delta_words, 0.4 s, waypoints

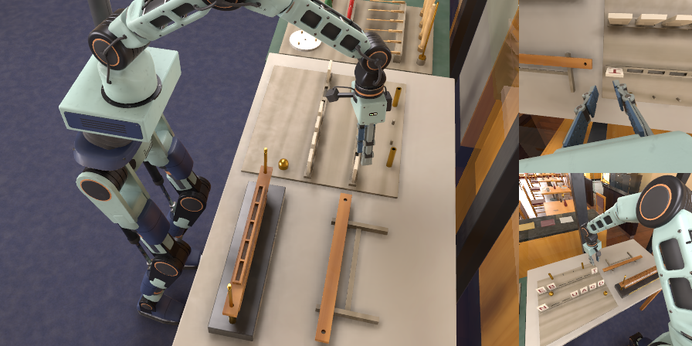R 259 1008 892, 8 99 -12, -9 13 99, 36. Base. Camera 1145, 0 77 63, 100 0 0

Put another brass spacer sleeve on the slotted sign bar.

R right 91 down 35 away 64 tipaway 7 cw 16 tipright 4 open 1 B500500500
